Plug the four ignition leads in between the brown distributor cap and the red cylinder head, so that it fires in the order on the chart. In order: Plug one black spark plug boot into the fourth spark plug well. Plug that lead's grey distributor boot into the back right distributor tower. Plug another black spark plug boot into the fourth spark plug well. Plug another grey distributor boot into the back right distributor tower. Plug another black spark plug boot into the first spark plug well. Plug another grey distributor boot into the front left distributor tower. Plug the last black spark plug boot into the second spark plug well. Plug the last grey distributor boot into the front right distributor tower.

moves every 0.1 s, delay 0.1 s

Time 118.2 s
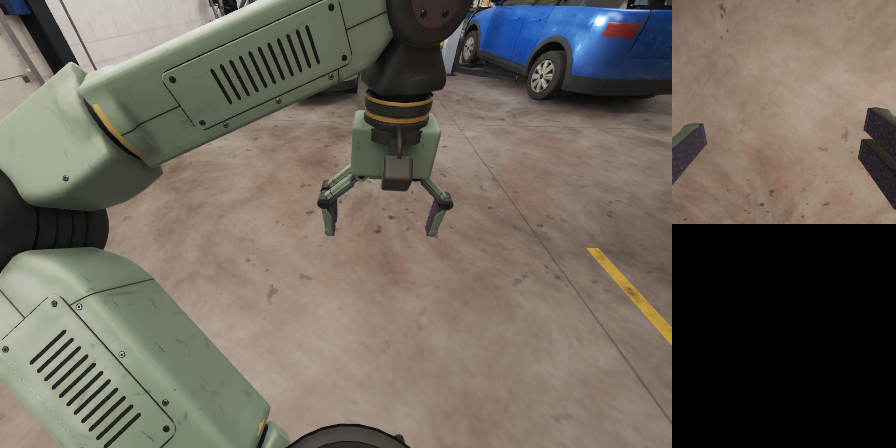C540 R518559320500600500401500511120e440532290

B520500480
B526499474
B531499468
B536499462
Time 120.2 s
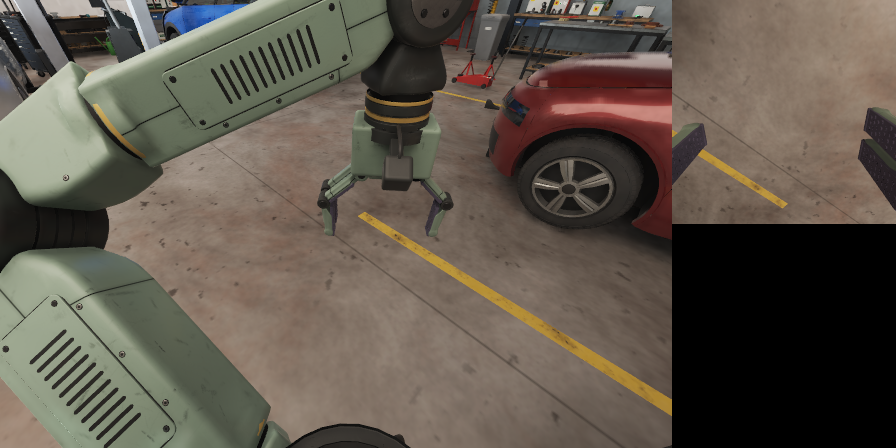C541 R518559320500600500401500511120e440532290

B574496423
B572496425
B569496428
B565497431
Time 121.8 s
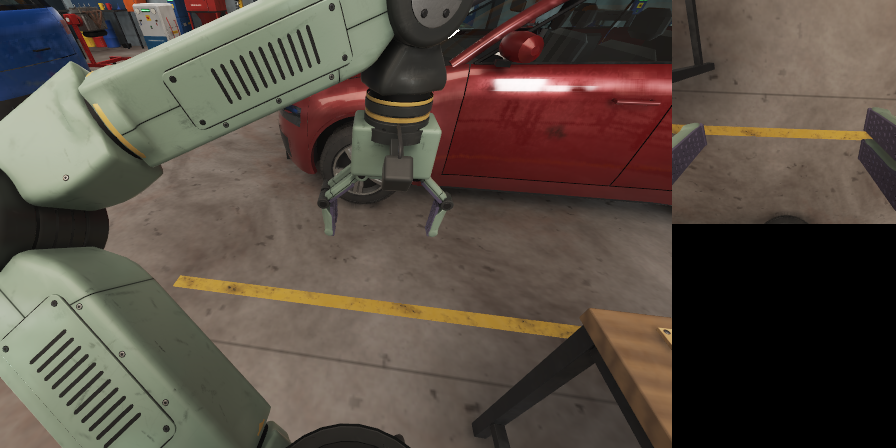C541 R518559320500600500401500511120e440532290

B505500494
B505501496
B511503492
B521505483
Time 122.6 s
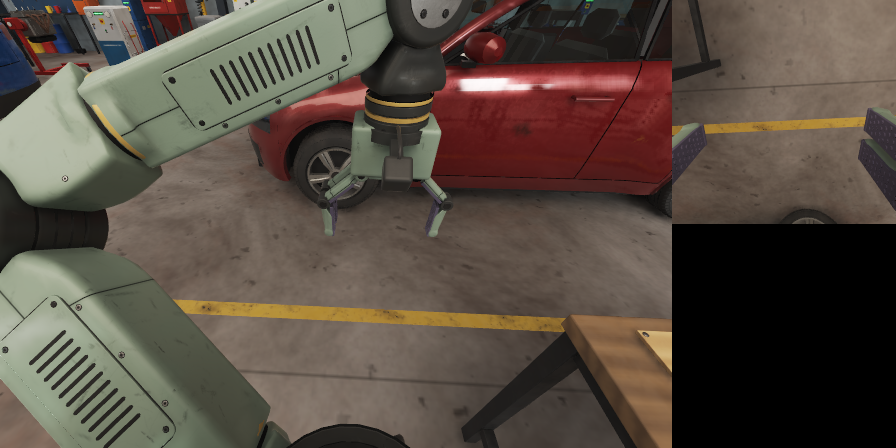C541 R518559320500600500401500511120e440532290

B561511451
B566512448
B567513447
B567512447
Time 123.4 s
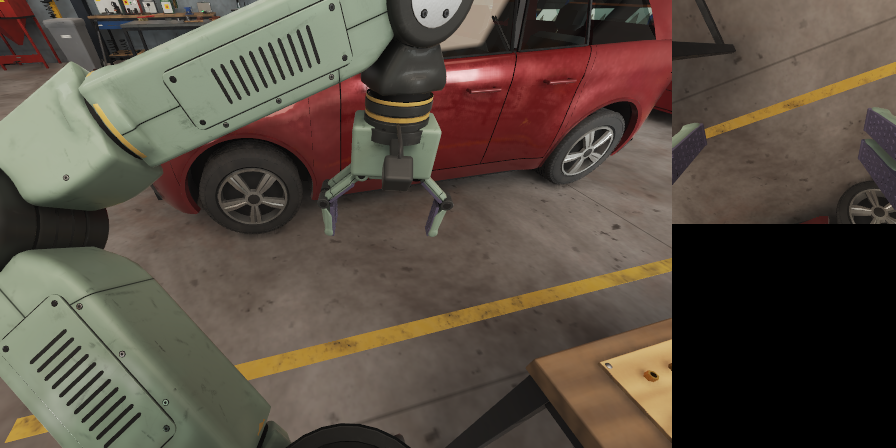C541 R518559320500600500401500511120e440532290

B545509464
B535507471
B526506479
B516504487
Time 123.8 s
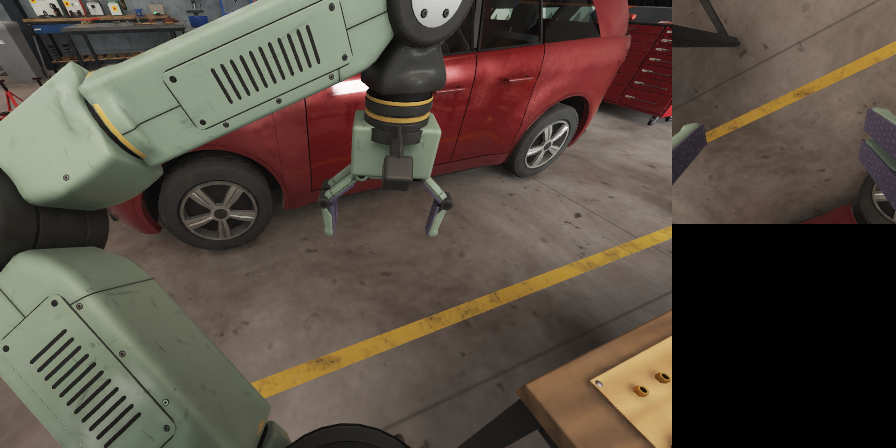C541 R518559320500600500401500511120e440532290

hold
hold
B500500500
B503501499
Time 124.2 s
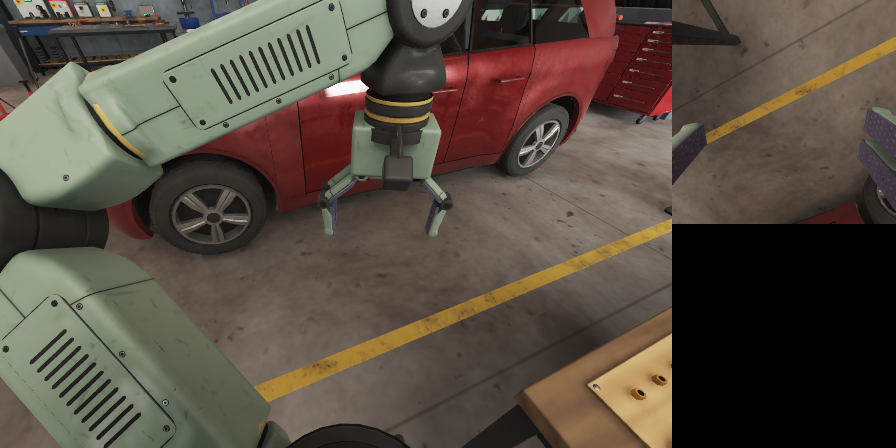C540 R518559320500600500401500511120e440532290

B510504498
B518509496
B527513495
B535517493
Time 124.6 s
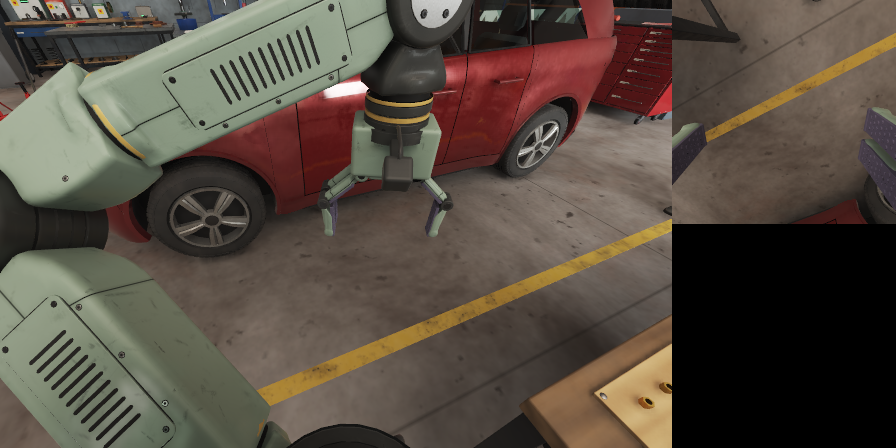C540 R518559320500600500401500511120e440532290

B541519492
B548523490
B553525489
B558527488
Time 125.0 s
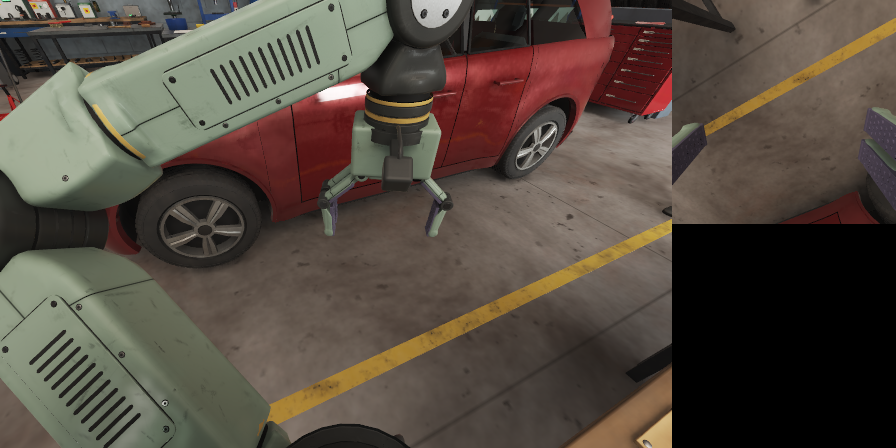C540 R518559320500600500401500511120e440532290

B560528488
B562529488
B564530487
B562529488
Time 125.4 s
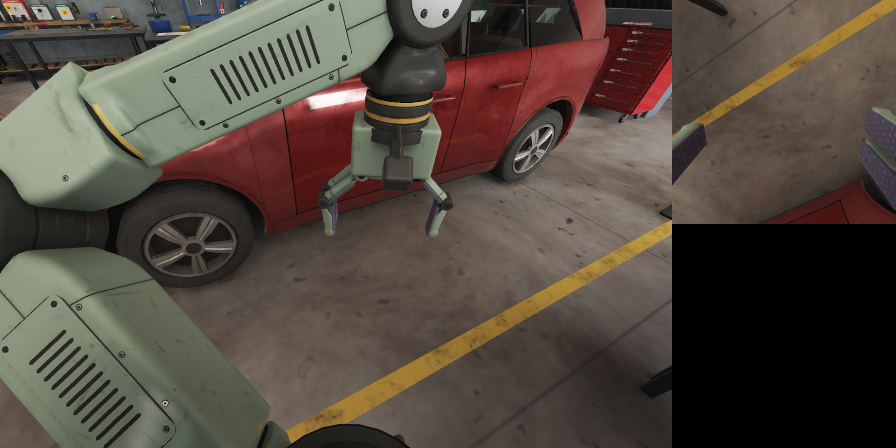C541 R518559320500600500401500511120e440532290

B560528488
B557526489
B553525489
B548523490
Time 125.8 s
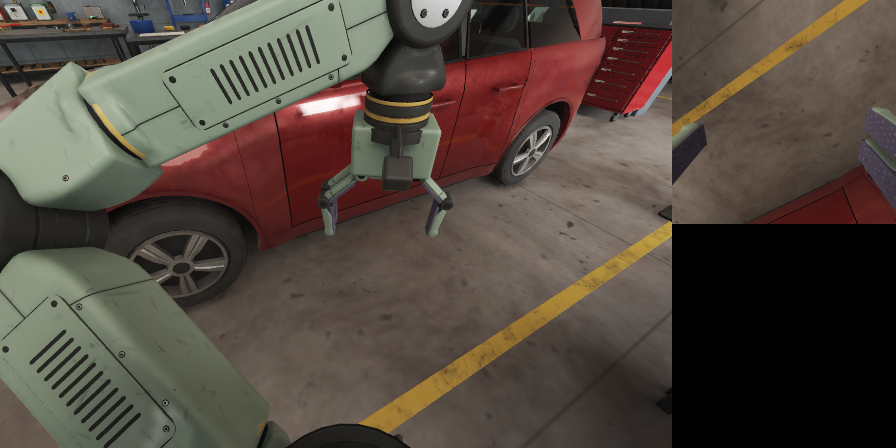C541 R518559320500600500401500511120e440532290

B542520492
B534516494
B526512495
B517508496
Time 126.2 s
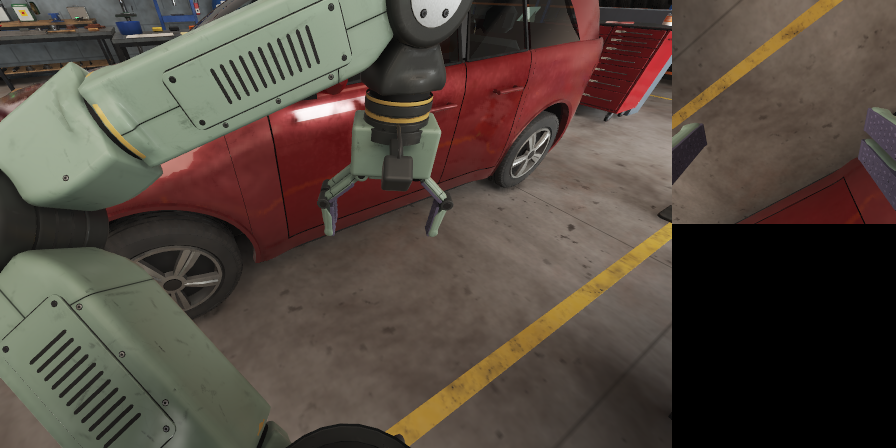C541 R518559320500600500401500511120e440532289

B509504498
B504501498
B506501494
B513502488
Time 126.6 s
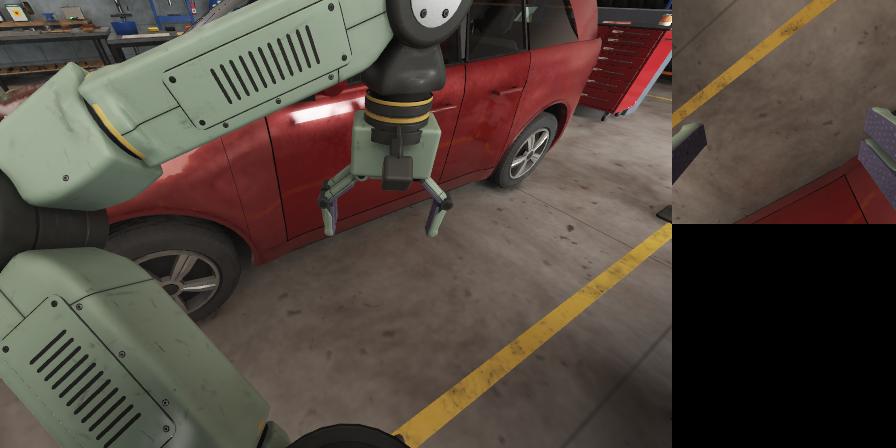C540 R518559320500600500401500511120e440532290

B522503482
B529504476
B535505470
B541506465
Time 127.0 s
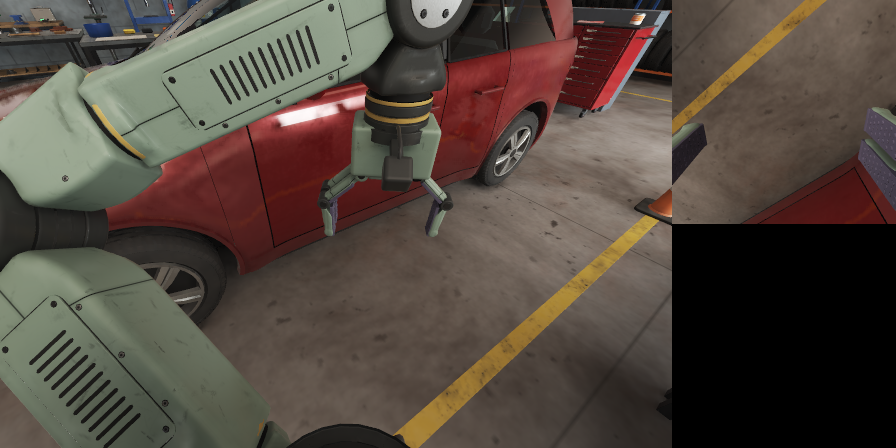C541 R518559320500600500401500511120e440532290

B546506460
B552506455
B556507451
B560507448
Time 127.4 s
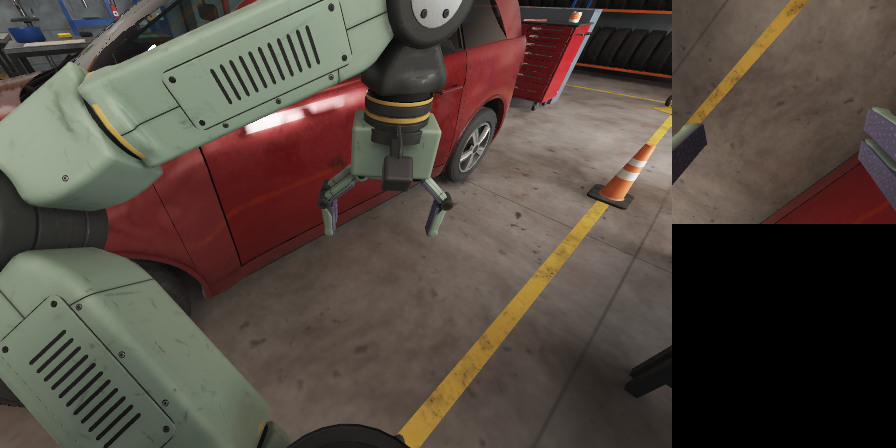C541 R518559320500600500401500511120e440532290

B563507445
B567507442
B569508440
B571508438
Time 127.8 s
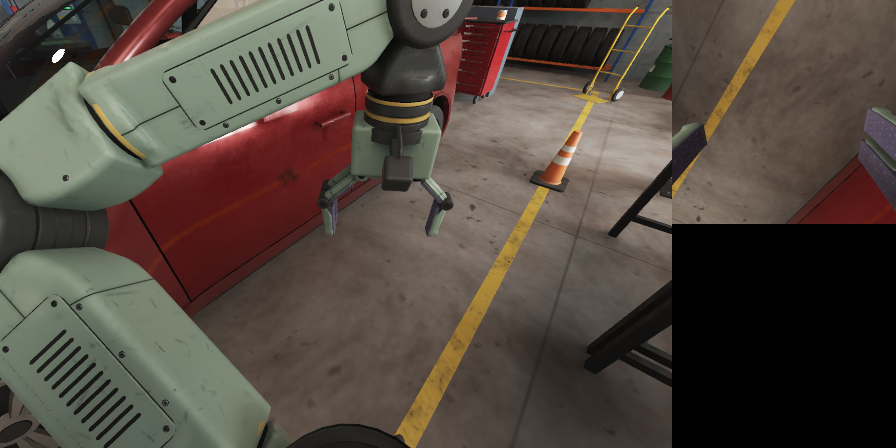C541 R518559320500600500401500511120e440532290

B572508438
B572507438
B573507436
B571507438
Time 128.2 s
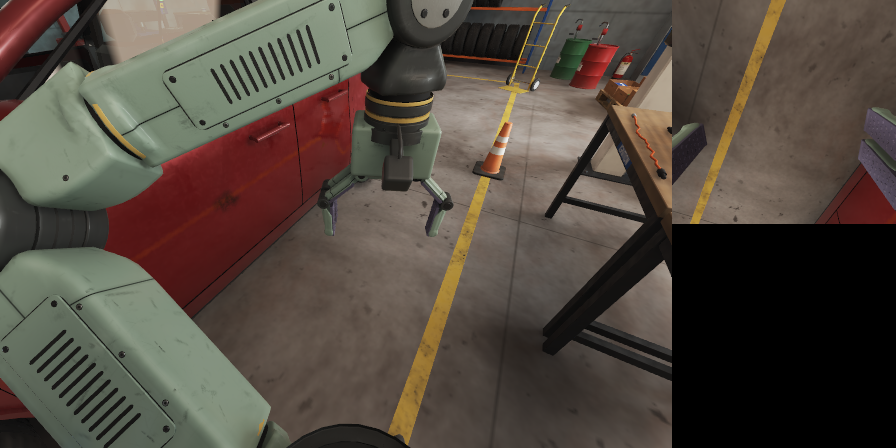C541 R518559320500600500401500511120e440532290

B571508438
B566508443
B563507445
B562507446
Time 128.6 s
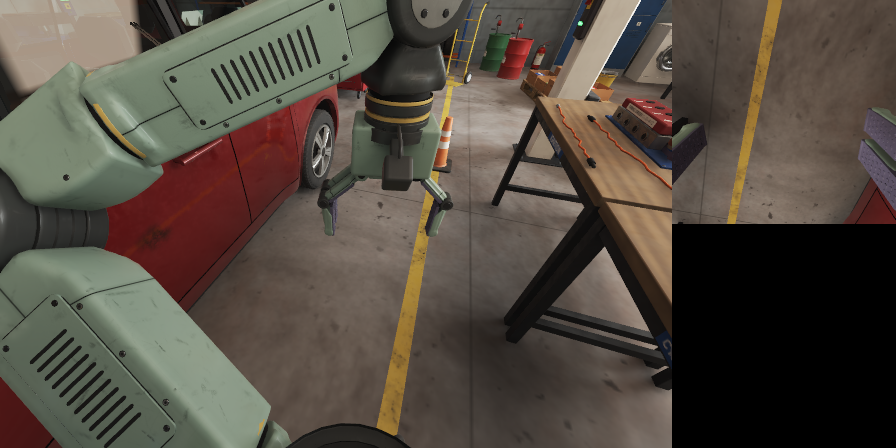C541 R518559320500600500401500511120e440532290

B558507450
B552507455
B546506460
B540505465
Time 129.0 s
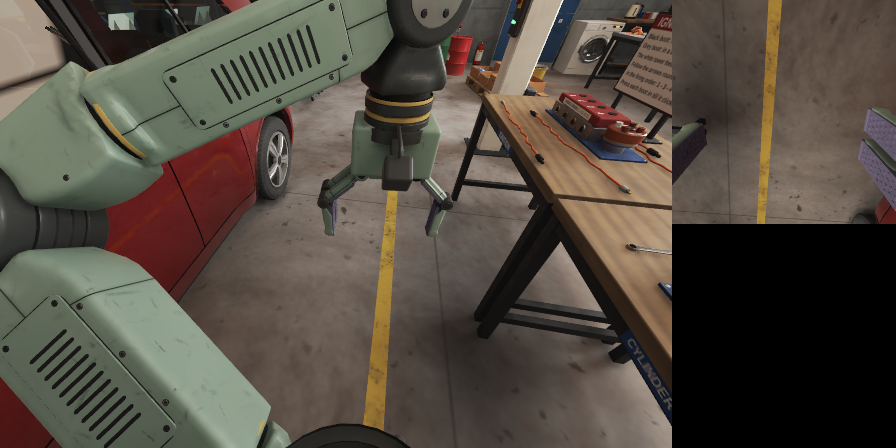C541 R518559320500600500401500511120e440532290

B535505469
B528504475
B521503482
B514502488
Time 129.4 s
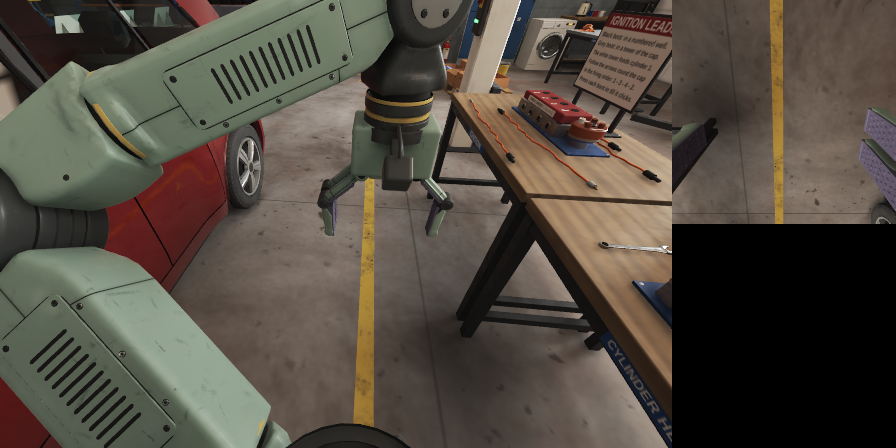C541 R518559320500600500401500511120e440532290

B507501494
B504500498
B507500500
B513500500
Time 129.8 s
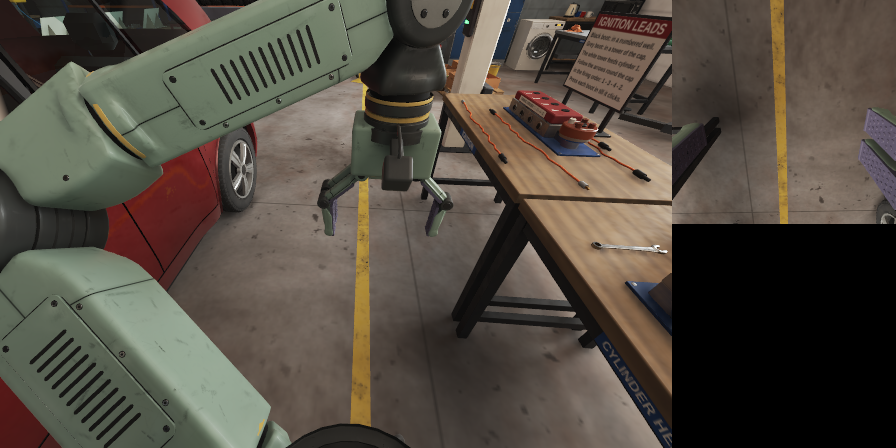C540 R518559320500600500401500511120e440532290

B520500500
B528500500
B534500500
B540500500
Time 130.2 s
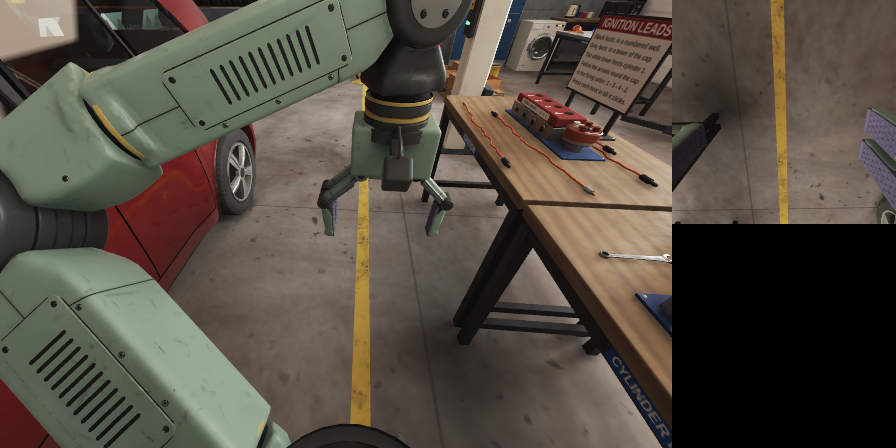C541 R518559320500600500401500511120e440532290

B545501501
B550501501
B555500500
B559499500
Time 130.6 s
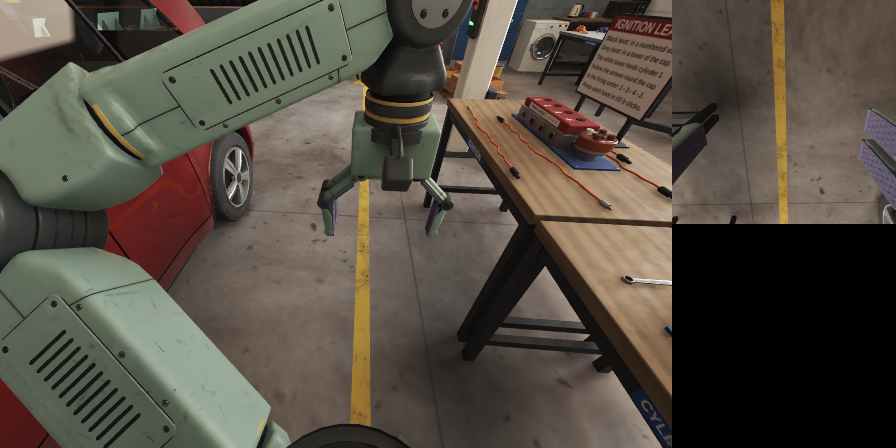C541 R518559320500600500401500511120e440532290

B564500500
B567500501
B569500501
B571500501
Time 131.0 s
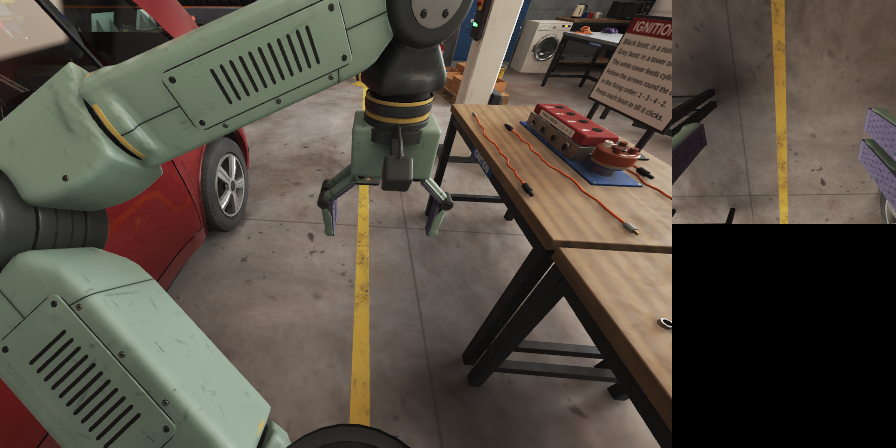C541 R518559320500600500401500511120e440532290

B574500500
B575500500
B573500500
B573500501
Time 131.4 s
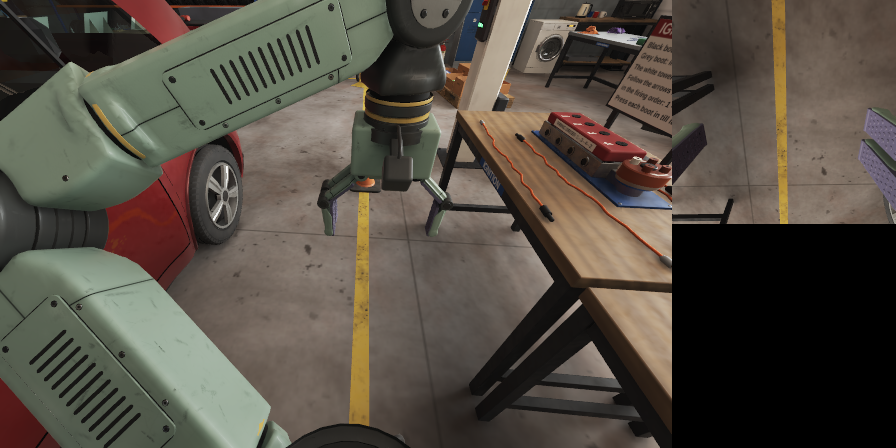C541 R518559320500600500401500511120e440532290

B572500501
B571500500
B569500500
B565500501
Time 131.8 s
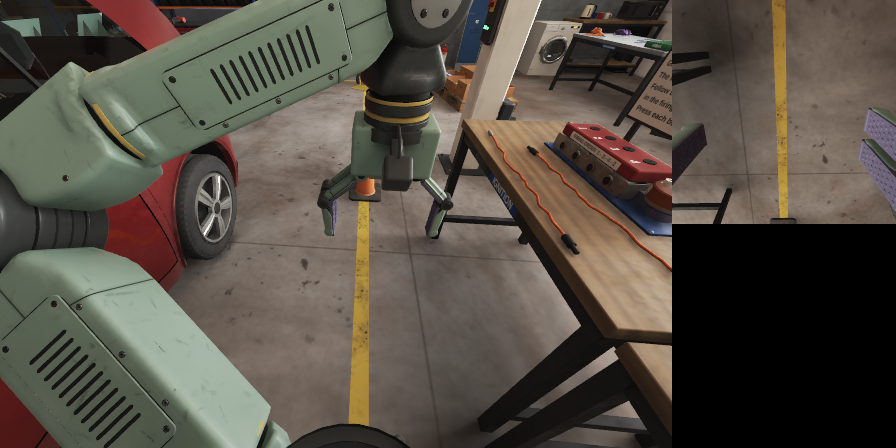C541 R518559320500600500401500511120e440532290

B561500501
B559500500
B553500500
B549500500
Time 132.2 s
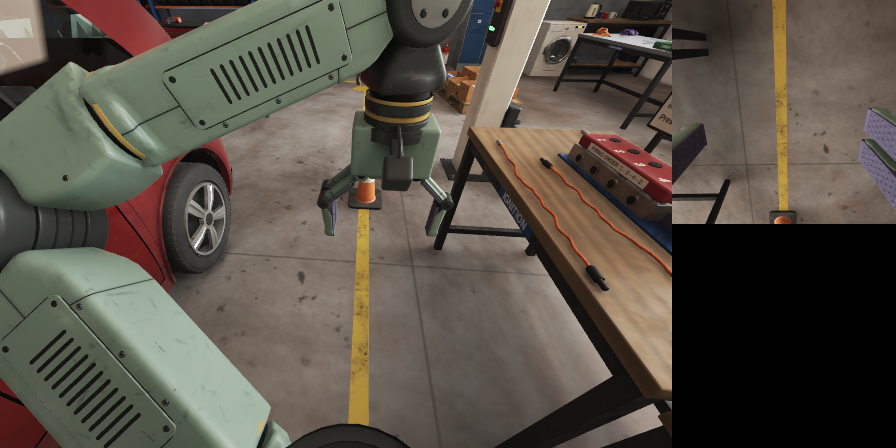C541 R518559320500600500401500511120e440532290

B544500501
B538500500
B531500500
B525500500
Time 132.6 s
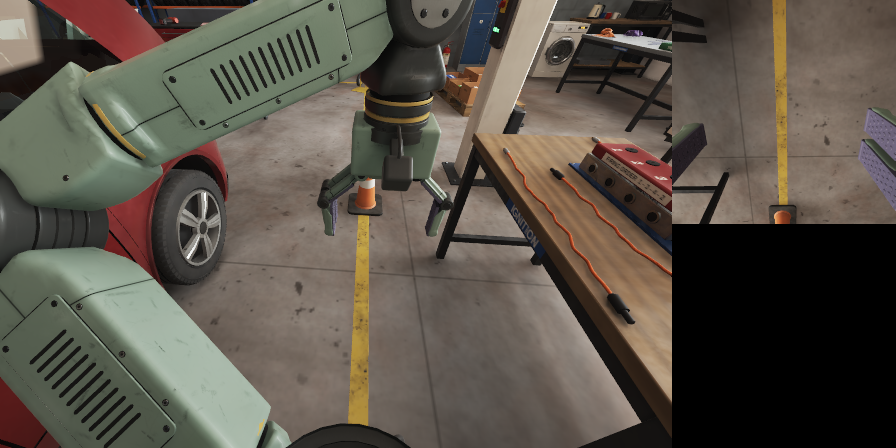C541 R518559320500600500401500511120e440532290

B519500500
B511500500
B505500500
B504501495
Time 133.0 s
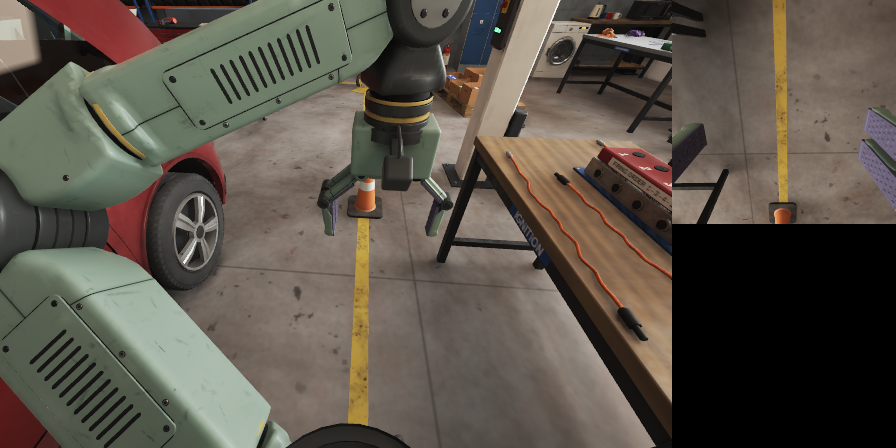C541 R518559320500600500401500511120e440532290

B510504485
B519506473
B527508462
B534509452
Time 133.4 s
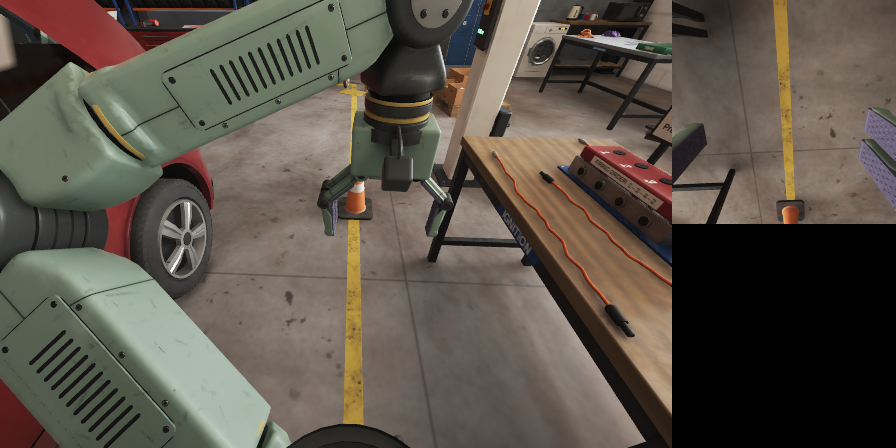C541 R518559320500600500401500511120e440532290

B540511443
B546512435
B549513430
B551513427
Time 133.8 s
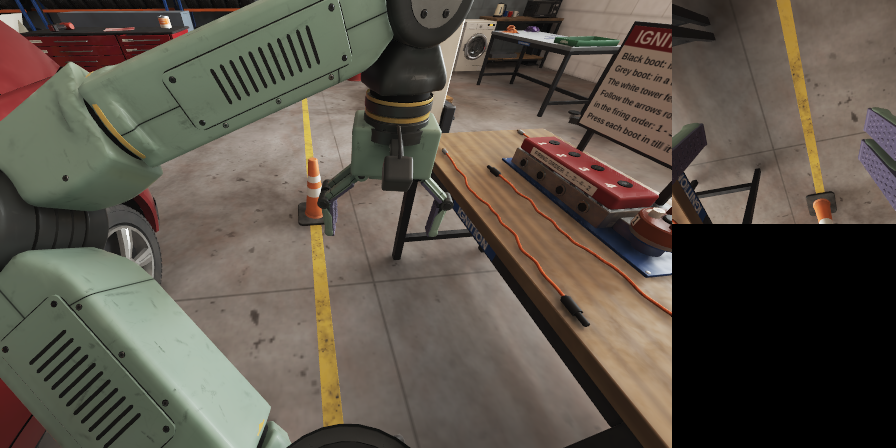C541 R518559320500600500401500511120e440532290

B553513423
B552513425
B551513426
B550513428
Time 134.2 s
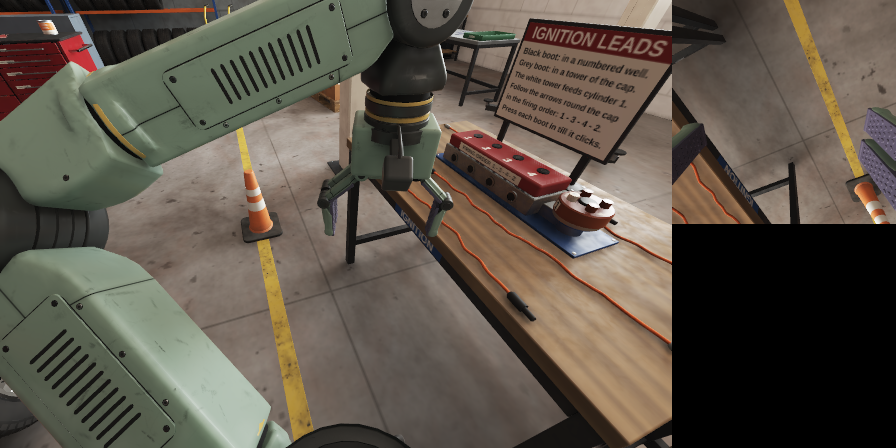C541 R518559320500600500401500511120e440532290

B545512435
B541511441
B534509451
B526507461
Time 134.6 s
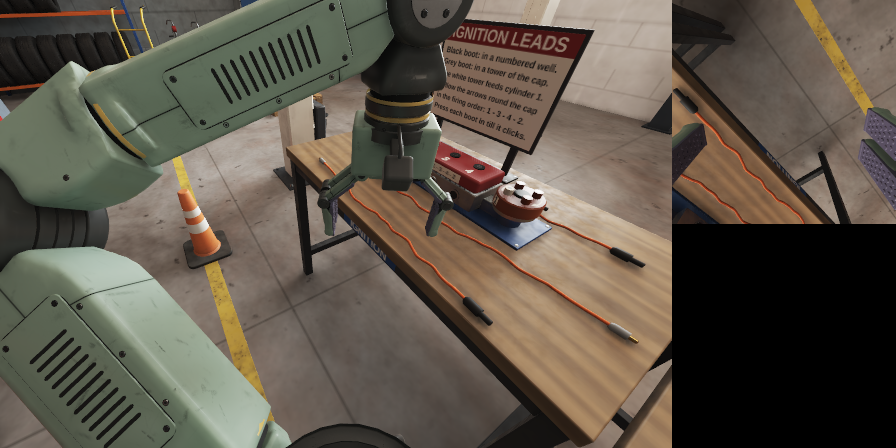C541 R518559320500600500401500511120e440531290

B519506471
B512504482
hold
hold
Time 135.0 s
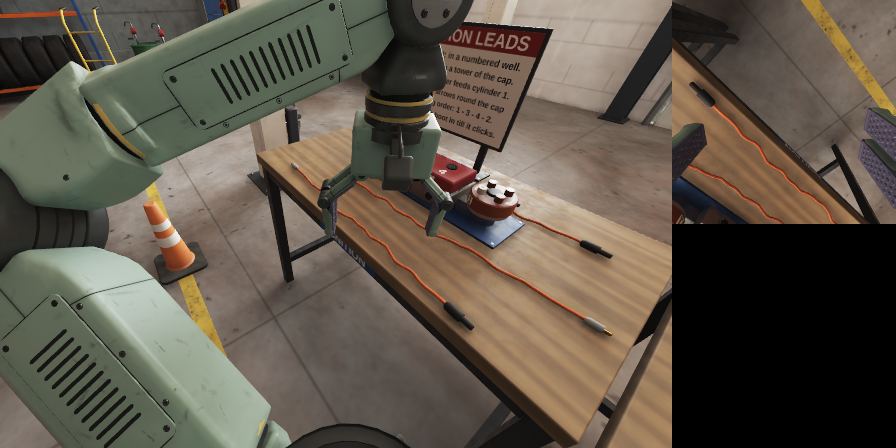C541 R518559320500600500401500511120e440532290

hold
hold
hold
hold
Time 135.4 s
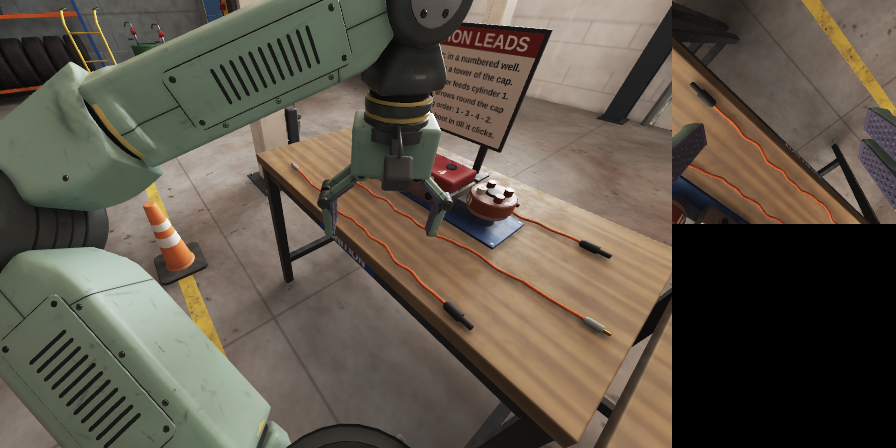C541 R518559320500600500401500511120e440532290

hold
B501502497
B505505489
B510510478
B515515468
B519520458
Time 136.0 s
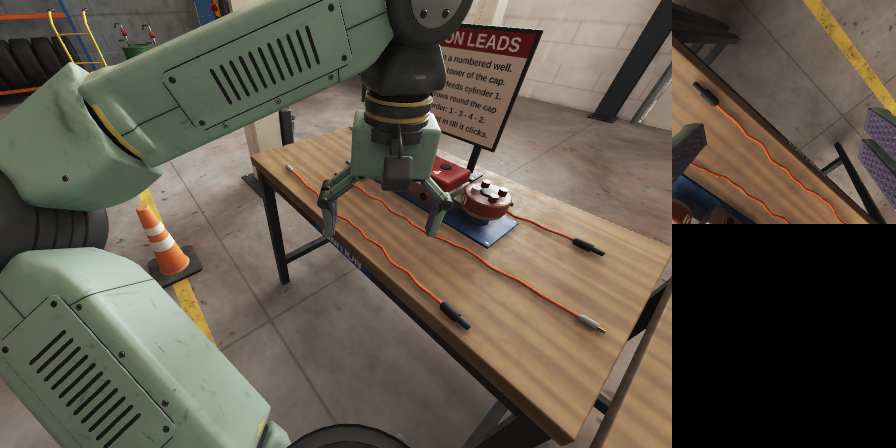C541 R518559320500600500401500511120e440532292

B523523449
B527526441
B531529435
B533531430
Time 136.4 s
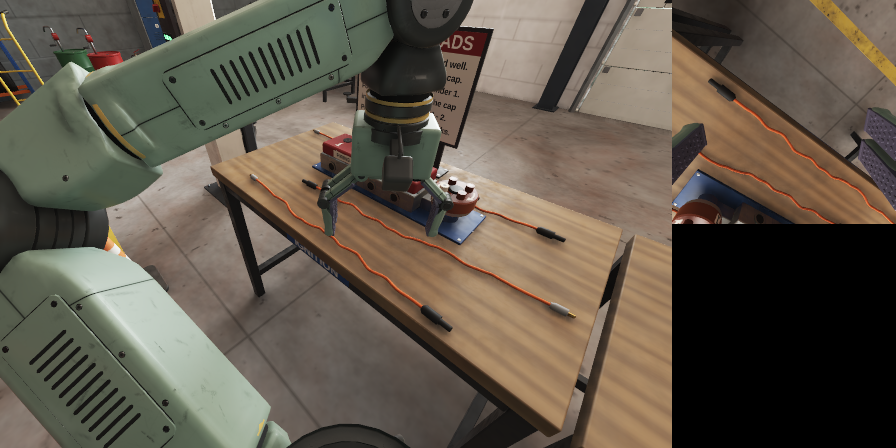C541 R518559320500600500401500511120e441532293

B535533426
B535533424
B536534422
B536534423
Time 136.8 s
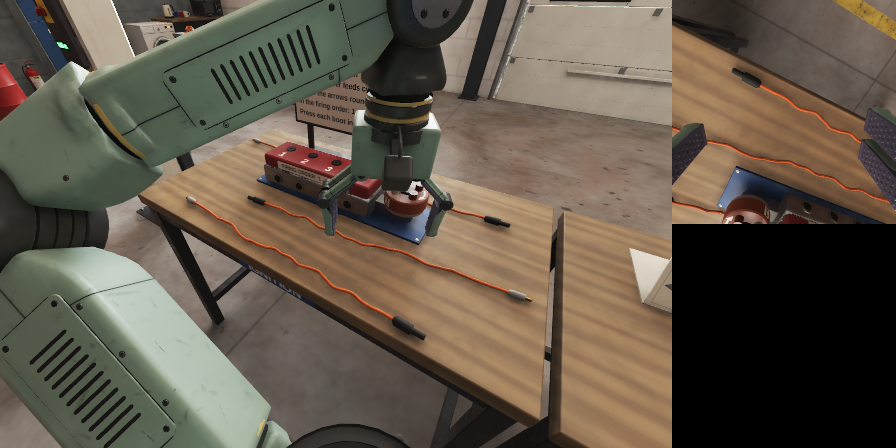C541 R518559320500600500401500511120e441532294

B536534425
B535533427
B532530432
B529527437
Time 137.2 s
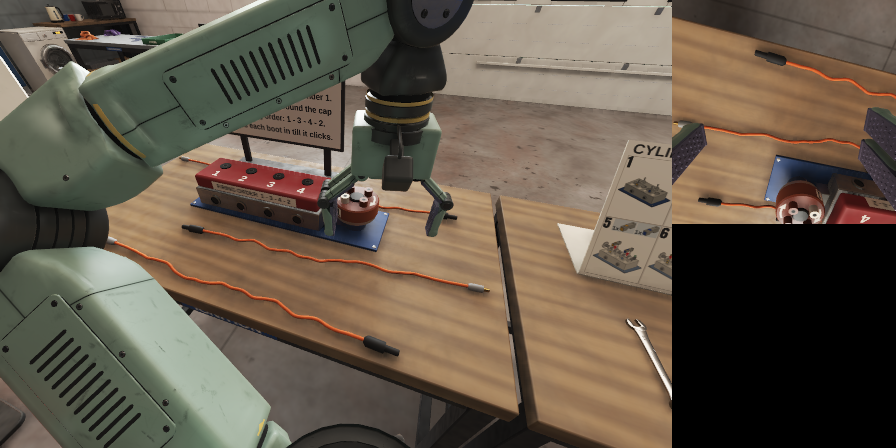C541 R518559320500600500401500511120e441532293

B524524446
B521521454
B516517464
B512512472
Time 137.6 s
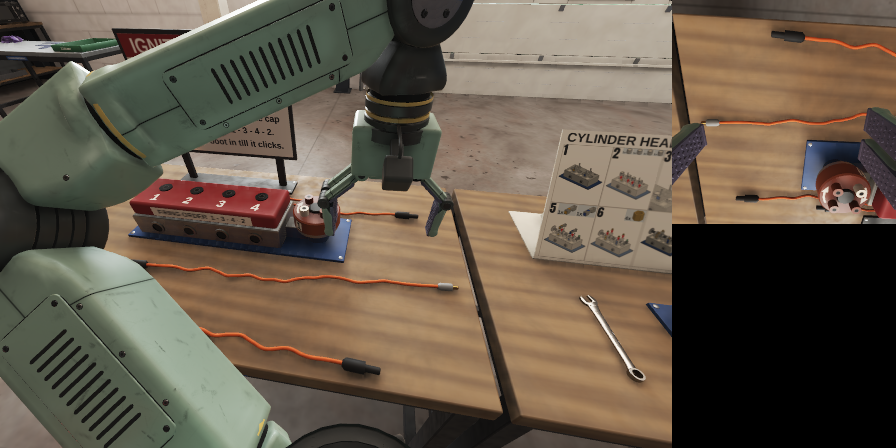C541 R518559320500600500401500511120e440532291

B508507483
hold
hold
hold
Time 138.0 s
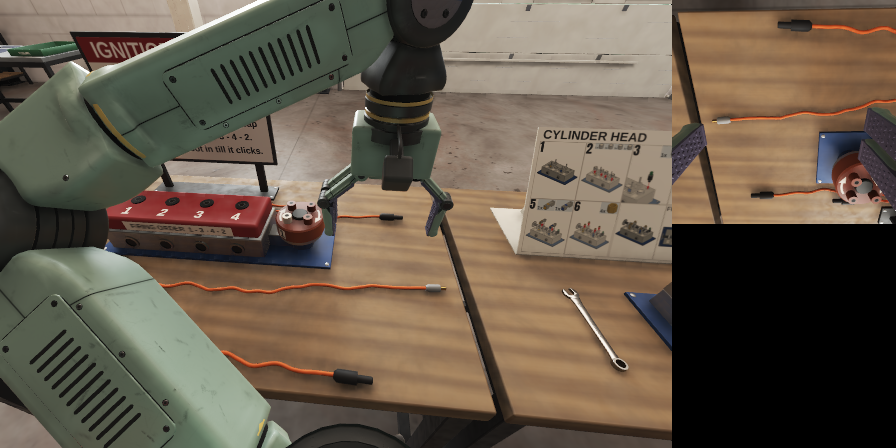C541 R518559320500600500401500511120e440532290

hold
hold
R496505509499500498460
R493509516498499496460
